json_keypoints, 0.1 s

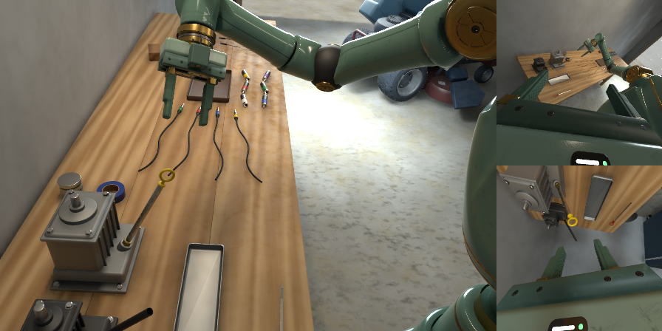R 340 -566 285, 54 46 -70, -82 48 -31, 54. L 411 35 572, -6 -93 -36, -98 -2 20, 110. Camera 695 -78 646, -58 -54 -61, -71 70 6
{"right": {"points": [274.8, -621.4, 369.9, 369.9, -583.9, 296.9, 309.4, -548.3, 273.8]}, "left": {"points": [418.1, 146.7, 615.0, 347.7, 33.8, 584.5, 475.1, 36.2, 558.9]}}

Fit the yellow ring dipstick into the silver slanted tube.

{"right": {"points": [274.7, -622.3, 371.3, 369.4, -584.4, 298.1, 308.8, -548.8, 275.4]}, "left": {"points": [418.0, 146.7, 615.1, 347.7, 33.8, 584.6, 475.1, 36.1, 559.0]}}
